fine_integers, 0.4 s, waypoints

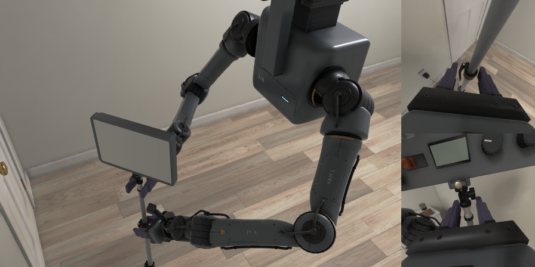R 578 64 1206, 75 66 0, 66 -75 0, 37. L 568 52 1015, 40 -71 -57, -87 -49 0, 48. Base. Camera 740 805 2038, -34 -69 -64, -90 43 1
57810,6428,120649,-18014,-6734,-18059,3729,56827,5224,101512,21045,-12328,10951,4842,0,0,0

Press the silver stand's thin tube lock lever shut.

57234,6028,120474,-18109,-6790,-18016,7729,56528,5632,101769,21075,-12310,10947,8842,-7,-6,2
